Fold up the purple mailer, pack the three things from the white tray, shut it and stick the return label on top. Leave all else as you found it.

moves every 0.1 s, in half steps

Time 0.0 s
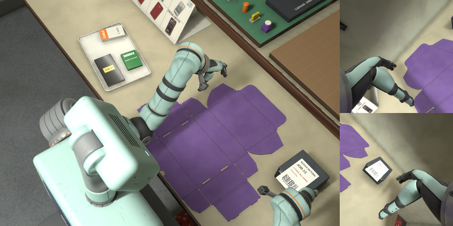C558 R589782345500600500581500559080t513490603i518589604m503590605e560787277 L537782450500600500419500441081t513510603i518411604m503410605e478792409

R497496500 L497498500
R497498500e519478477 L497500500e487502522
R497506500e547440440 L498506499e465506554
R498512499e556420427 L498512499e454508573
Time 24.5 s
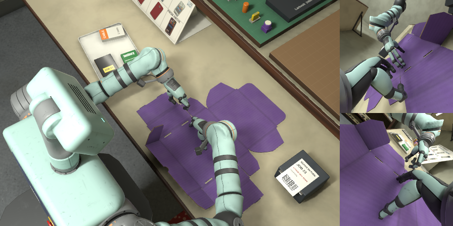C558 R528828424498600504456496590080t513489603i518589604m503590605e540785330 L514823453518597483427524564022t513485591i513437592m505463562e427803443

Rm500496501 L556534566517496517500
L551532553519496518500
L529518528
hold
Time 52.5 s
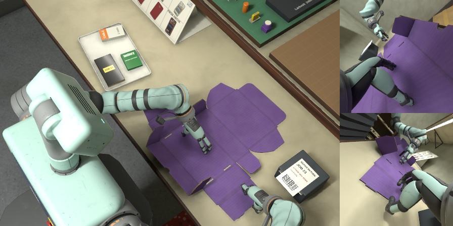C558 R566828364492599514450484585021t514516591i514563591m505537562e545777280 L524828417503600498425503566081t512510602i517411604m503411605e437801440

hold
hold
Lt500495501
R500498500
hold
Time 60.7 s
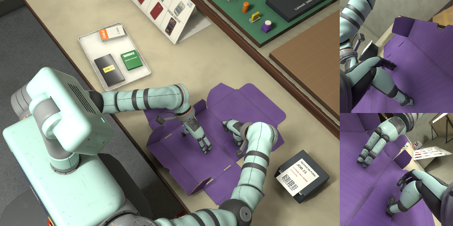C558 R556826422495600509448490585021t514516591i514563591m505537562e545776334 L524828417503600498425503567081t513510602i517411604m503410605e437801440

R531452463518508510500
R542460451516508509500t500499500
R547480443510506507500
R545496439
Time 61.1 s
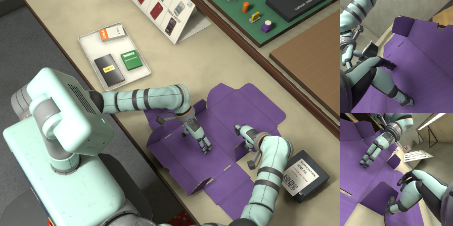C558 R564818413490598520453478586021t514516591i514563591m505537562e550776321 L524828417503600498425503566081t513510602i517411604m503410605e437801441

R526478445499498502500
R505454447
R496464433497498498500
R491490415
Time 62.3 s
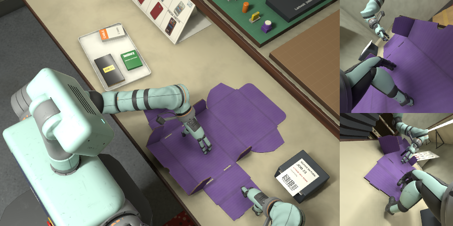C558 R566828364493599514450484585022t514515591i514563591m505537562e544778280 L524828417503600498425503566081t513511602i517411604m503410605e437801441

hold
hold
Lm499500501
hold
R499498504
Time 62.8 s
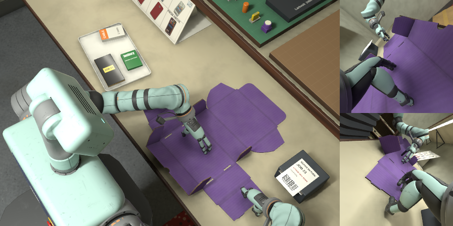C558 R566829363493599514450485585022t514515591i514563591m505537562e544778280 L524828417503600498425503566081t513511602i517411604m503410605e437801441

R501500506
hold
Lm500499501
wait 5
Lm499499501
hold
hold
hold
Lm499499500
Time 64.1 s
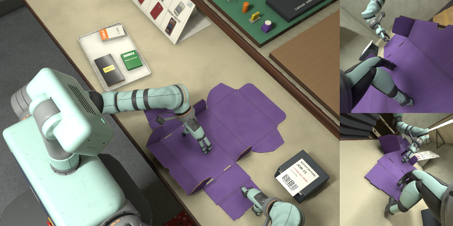C558 R566829364493599514450485585022t514515591i514563591m505537562e544778280 L524828417503600498425504566081t513510602i517411604m503410606e437801440

hold
hold
R496508502492500497500
R492516504487500494500
R491510509
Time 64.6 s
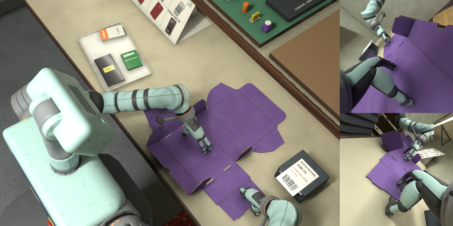C558 R565831364495600508449490586022t514515590i514563591m505537562e545778281 L524828417503600498425503566081t513510602i517411604m503410605e437801440

R493502510497500498500
R493502510
R493500510502500501500
R494498508508500506500 Lm500499500
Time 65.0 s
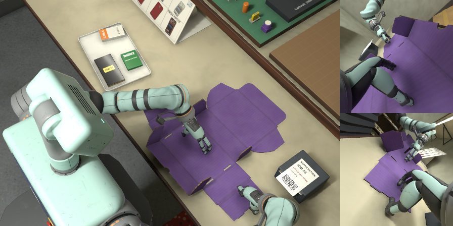C558 R564831365495600508449490586023t513514591i514563591m505537562e545778282 L525828417503600498425503566081t513511602i517411604m503411605e437801440

R495494507516500511500
R495490507519500511500t500502499
R495484507518500510500
R495476507519500511500t501504498
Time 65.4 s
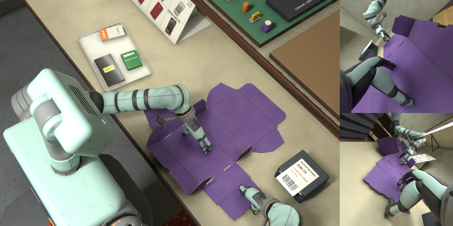C558 R564828366488597521450476583025t513513592i514563591m505537562e543780280 L525828417503600498425503566081t513511602i517411604m504411605e437801441

R494470508519500511500
R491464513516500511500t501505498e497498493 Lm500498501
R487464518513500509500t501506498
R489476516508500506500
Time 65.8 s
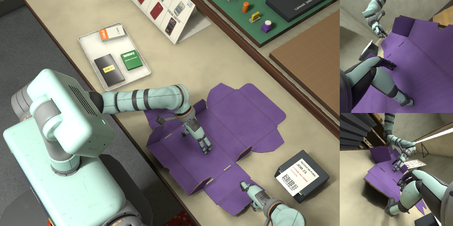C558 R563821367482593531452464580024t514513590i514563591m505537562e542780279 L525828417503600498425504566081t513511602i517411604m503411605e437801440

Rt501507498
Lm500497501
hold
Rt501505499
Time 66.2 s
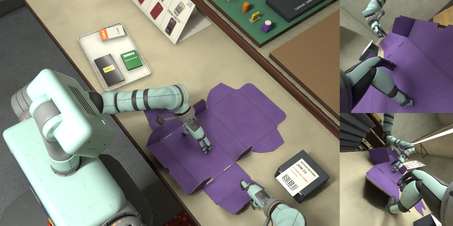C558 R563821367481593532452463580021t514516589i514563591m505537562e543779279 L525828417504600498425504566081t512511602i517411604m503411606e437801440

hold
Rt502504500 Lm500497500
Rt501504500
hold
Rt501504501 Lm500496500
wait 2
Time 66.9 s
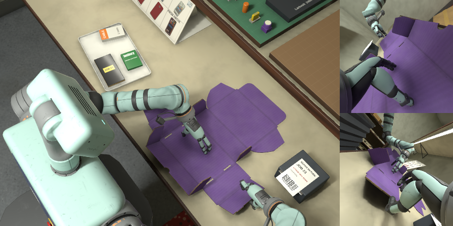C558 R563821367481593532452463580022t514515590i514563591m505537562e543779279 L525828417503600498425504566081t512511602i517411604m503411606e437801440

R487490518497500498500
R479478527492500494500t501505501 Lm500496499
R475478532486500492500 Lt501495500
R478484528484502491500
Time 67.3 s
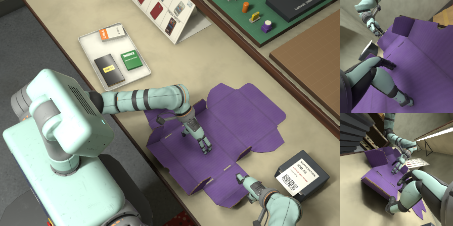C558 R560816371486596524451473583021t513516589i514563591m505537562e545776280 L524828417503600499425503566081t512511602i517411604m503409605e437801441

R502500501486500492500t501504502
R526520470487500494500
R532546461489500495500t500501501 Lt501496501m500499501
R526564467493500495500t500497500 Lm499500501
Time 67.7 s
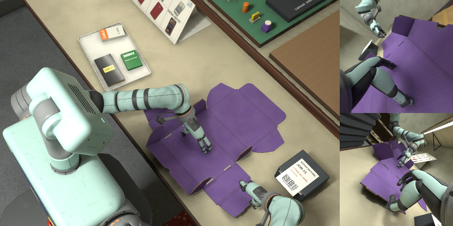C558 R564823365491598515450483585018t514519591i514563591m505537562e546774279 L524828417502600499425503566081t513510602i517411604m504408605e438801441

R513556485t499496499
R498536503502500501500 Lt500495501m499501501
R485516518505500503500
R478496528511500505500
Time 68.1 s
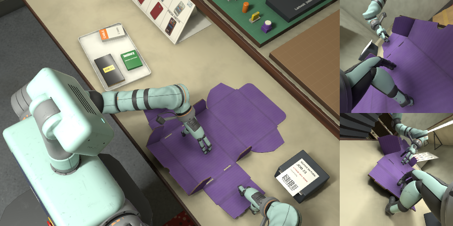C558 R563830366489598518450479584022t513516590i514563591m505537562e544779281 L524828417503600498425503566081t513510602i517411604m504409605e437801441

R479468529514500508500 Lm499501501
R481444523516500509500 Lt500495501
R481430523511500508500 Lm499502501
R477422530503500502500
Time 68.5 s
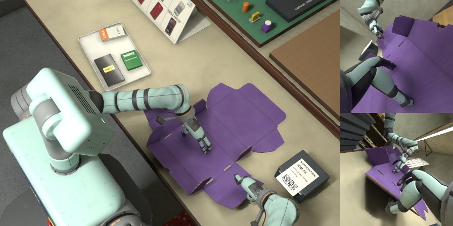C558 R558818372484595527452469582022t513515591i514563591m505537562e544779280 L524828417503600498425503566081t513511602i517411604m504409605e437801441

R470422540495500497500 Lm499502501
R460428550491500496500 Lm499502501
R452438562489500495500 Lm499503501
R445452571489500495500t501501500
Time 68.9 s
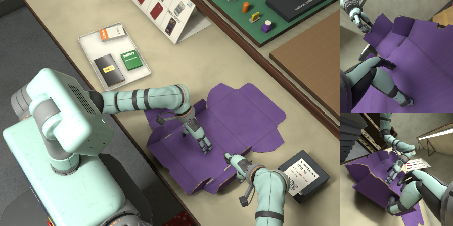C558 R549804384489597520450477584022t513515591i514563591m505537562e550771286 L525828417503600498425503566081t513511602i517411604m504409605e437801440

R442470576489500495500
R448484566490500493500
R494488508493500495500
R538486453 Lt500494501m499504501
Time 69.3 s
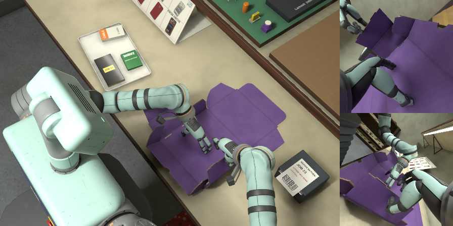C558 R544800391492599513450485585022t514515591i514563591m505537562e554767296 L525828417503600498425503567081t513510602i517411604m504409605e438801440

R535484456495500497500
R516486487487500494500t500501499
R505490506
R500494507497500498500 Lm499504502
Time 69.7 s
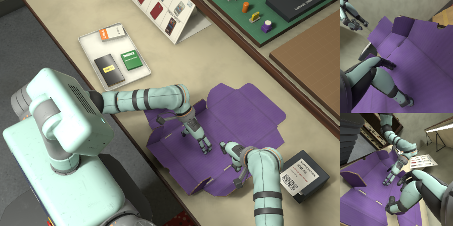C558 R548798387495600508450491586021t514516590i514563591m505537562e555763294 L525828417503600498425503567081t513511602i517411604m503409605e437801440

Lm499505502
hold
Rt500499500
Lm499506502
R500500500
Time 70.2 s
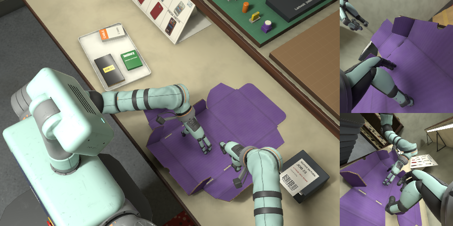C558 R548798387496600508449491586022t514516590i514563591m505537562e555763294 L524828417503600498425503567081t513511602i517411604m503409605e437801440

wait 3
Lm499507501
Rt500500501i500501501
Rt500497506i500506507m500500508
R500498500t501488512i501515513m499510527
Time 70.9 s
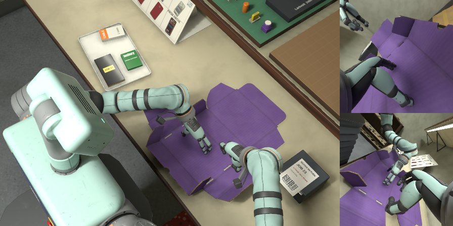C558 R548798387496600508449491586023t514515591i514565593m505536564e555763293 L525828417503600498425503567081t513511602i517411604m503409605e437801440

Rt501480513i502519512m498534540 Lm499507501
Rt500479508i504519506m499546534
Rt499485502m499543518 Lm499508501
Rt498492499m500526503
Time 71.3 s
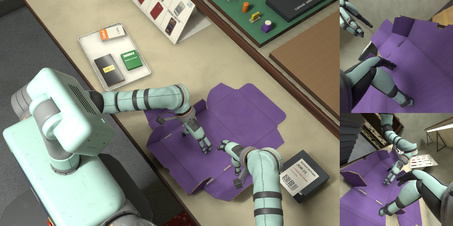C558 R548798387496600508449491586080t514492604i517589604m503581606e555763293 L525828417503600498425503567081t513511602i517411604m503409605e438801440

Ri501501500m500513500 Lm499508502
hold
R500498503t500507501i500498501m500497500 Lt499493501
R509502509498498503500t500513501i500492501m500489500
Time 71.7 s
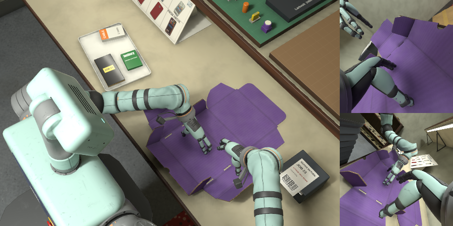C558 R548798387495600508449491586080t513493604i518588605m503587606e555763294 L525828417503600498425503567081t513511602i517411604m503409605e438801440

R514508515494496505500t500516501i500488501 Lm499509502
R516510519493496507500t500513500i500488500m500489500
R516510519494498505500t500513500i500489500m500489500
R516508519494498505500t500514500i500489500m500488500
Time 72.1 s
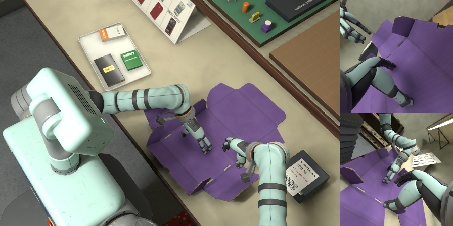C558 R552800391490599502448493585050t513510604i517573605m504573606e556763300 L525828417503600498425503567081t513511602i517411604m503409605e437801440

R515508518494496505500t500508500i500488500m500488500
R515508518494496505500t500506500i500489500m500489500 Lt500493502
R516510519494496505500t500503500i500495500m500494500 Lm500510502
R516510519494496505500i500496500m500496500
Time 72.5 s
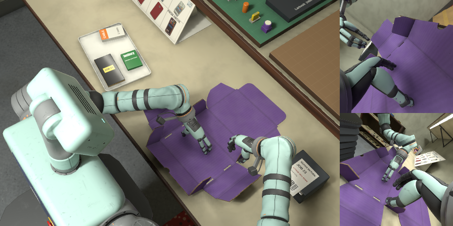C558 R555802394486599498445494584032t513517604i517562606m504562606e557763307 L525828417503600498425504567081t513511602i517411604m503410605e437801440

R515510518493498507500t500506499i500495499m500497499
R515508518494498505500t500501500i500498500m500499500
R516508519494496505500t500505499i500496499m500497499
R516508519494496505500t500499500i500501500m500501500
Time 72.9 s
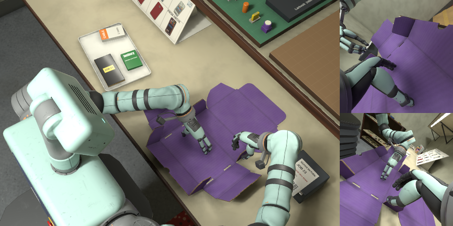C558 R559805398480598492443496582025t513521604i517558605m504559605e556763316 L525828417503600498425504566081t513511602i517411604m503410605e437801440

R515510518494498505500m500501500
R515510518494498505500m500501500
R516508516494496505500
R509504511 Lt499493501
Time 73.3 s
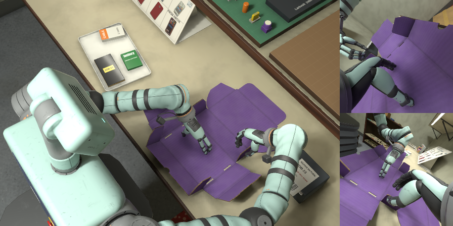C558 R562807401476596487441497581027t513520604i517559605m504560605e555762325 L525828417503600498425504566081t513511602i517411604m503410605e437801440

hold
hold
Lt499494501
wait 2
R499498502t500504500i500496500m500496500
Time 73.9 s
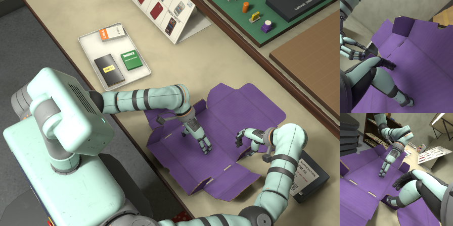C558 R562808401476596487441497581027t513520604i517559605m504560605e555762326 L525828417503600498425504566081t513511602i517411604m503410605e437801440

R497500500
R497514500i500496500m500496500 Lt499495500
R499528502t500503500i500496500m500495500
R499534502t500503500i500496500 Lm500510502
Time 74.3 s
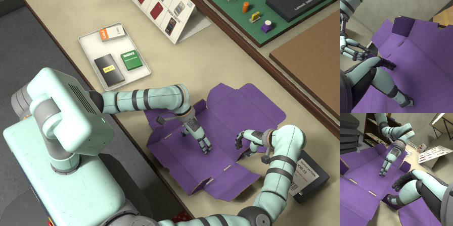C558 R562811401476596487441497581019t513524604i517555605m504555605e554764327 L525828417503600498425504566081t513511602i517411604m503410605e437801440

R500532500i500496500m500495500
R500520500t500503500i500496500m500495500 Lt499494501
Rt500503500i500496500m500495500
Rt500503500i500496500m500495500 Lt499493502
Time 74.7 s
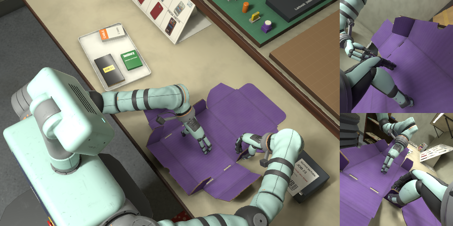C558 R562816401476596487441497581012t513526604i517551605m504550605e553766328 L525828417503600498425504566081t513511601i517411604m503410605e437801440

Rt500503500i500496500m500495500
Rt500503500i500495500m500495500
Rt499503500i500495500m500495500 Lt500492502m500511501
Rt499503500i500495500
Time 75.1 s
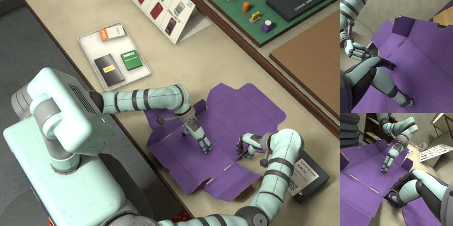C558 R562816401476596487441497581002t513529604i517545605m504544606e553766327 L525828417503600498425504566081t513511602i517411604m503410605e437801440

Rt500502499i500498499m500499499
Rt501509497i500495497m500497498
Rt502516494i499491495m500495497 Lm500509502
Rt502517493i499491495m500494496
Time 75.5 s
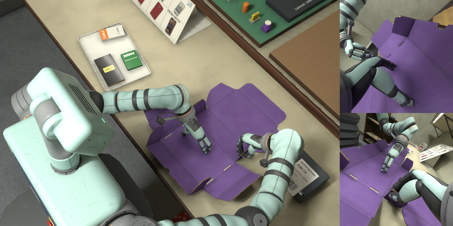C558 R562816401476596487441497581000t513531604i517542604m503544605e553766327 L525828417503600498425504566081t513511602i517411604m504412605e437801440

R492498497502500497500t502517493i499491496m501493496
R480496491507500490500 Lm500508502
R470496484509500487500
R467500481512500486500i501490496e507508441 Lt499493501
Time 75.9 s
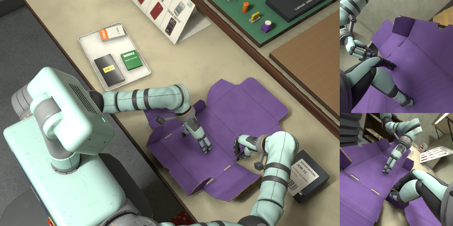C558 R558815399483598491441497581000t512532603i516543604m504543605e554768320 L525828417503600498425504566081t513511602i517411604m504412605e437801440

R467506481512500486500 Lm499507501
R467512481510502485500
R468518480510502485500
R471522479510500485500 Lt499493501m498507502
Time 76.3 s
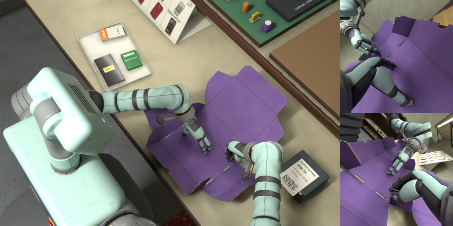C558 R552817396495600500442497581000t511533603i520542605m504543604e554770308 L524828417503600498425504567081t513511602i517411604m504411605e437801440

R477526481510500485500t506515494
R479530485512500486500 Lm498507502
R482532487512500486500 Lt499494501
R485534490510500485500 Lm498507501
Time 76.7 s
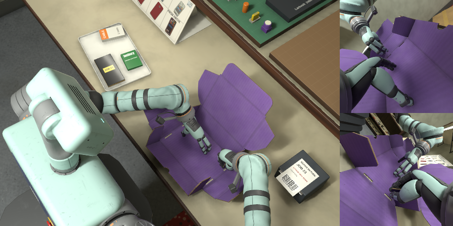C558 R548823393507599510441496581000t511533603i520542605m504543604e551775300 L524828417503600498426504567081t512510602i517411604m503411605e437801440

R490532493508500489500
R496530495 Lt500494501m499506501
R498522499t506516494i497490495 L499506504
L499488504
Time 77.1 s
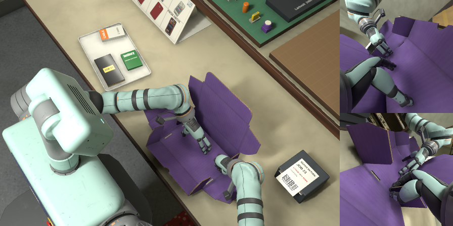C558 R547827392512598514441496581000t512533603i520542605m504543604e549778297 L524828417503600498425503567081t512509602i517411604m503412605e437801441

L500466503
L500448500t500502501m500498500
R500510497 L497456498t500505501m501495499
Rt506515494i495489495 L498478499m501494499
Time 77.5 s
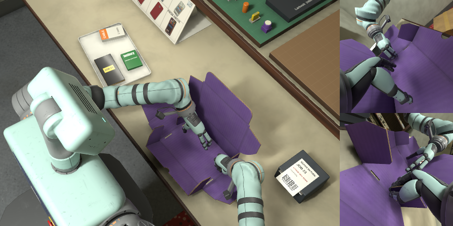C558 R547827392512598514441496581000t513533603i521541604m504543604e549778297 L524820417503600498425504566081t512508604i517411604m503414606e439798444

hold
hold
hold
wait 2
L485488511500488500500t500493501i500503501m500503500
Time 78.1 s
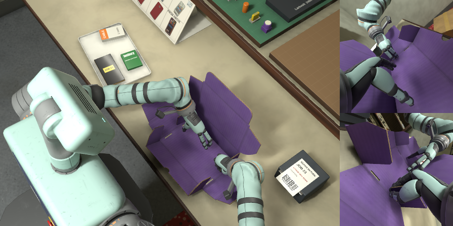C558 R547827392512598514441496581000t513533603i520542605m504543604e549778297 L524819417503600498425504566081t512510603i517411604m503410605e439798444

L472478522498476499500t500487501i500508501m500509500e465510505
Rt507516493 L470474528498474499500t500485501i500511501m500512500
L475474532500476500500t500488500i500512500m500512500
L481474531500480500500t500490500i500511500m500512500
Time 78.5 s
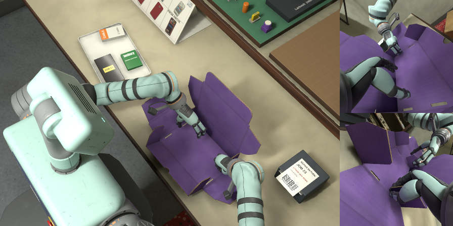C558 R547827392512598514441496581000t513533603i520542605m504543604e549778297 L519815423504600498415505553065t513497605i517421606m503420605e432799447

L483476532498482499500t500494500i500510500m500511500
L483480532498484499500t500493500i500502500m500502500
L482484529500486500500t501486498i500507499m500503499
L481486531500484500500t500499500i501500500m500501500
